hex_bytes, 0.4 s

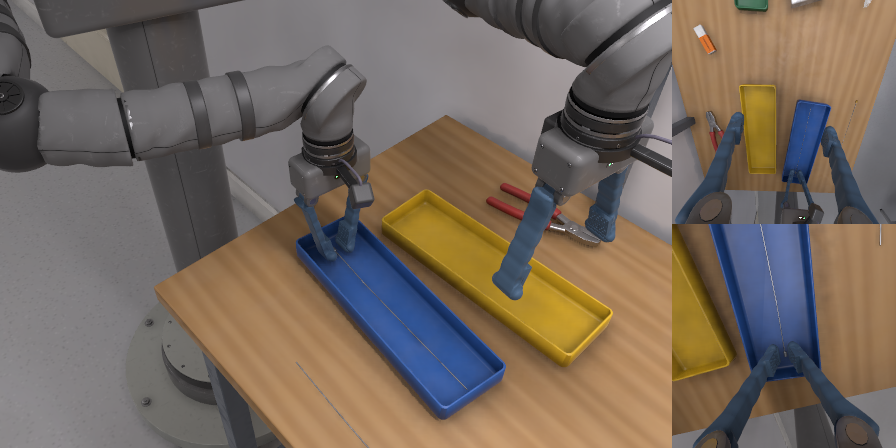R -11 672 629, 4 100 -6, -83 0 -56, 13. L 218 497 449, 0 100 1, -83 0 -56, 120. Camera 691, -1 71 71, 100 2 0

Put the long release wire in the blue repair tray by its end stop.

8178335AF800800800AD6800800800800800800074
